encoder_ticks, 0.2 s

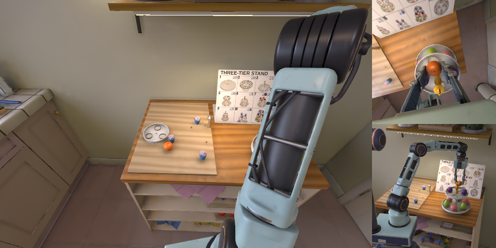R joints 25 31 -29 74 15 79 -40, 430 -378 230, 0 0 -100, -24 -97 0, 42. Torso joints 327. Base. Camera 3 122 620, 73 -11 -67, -15 -99 0
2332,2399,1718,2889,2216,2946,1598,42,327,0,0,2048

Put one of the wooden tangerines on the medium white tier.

2330,2398,1718,2892,2215,2943,1599,33,327,0,0,2048
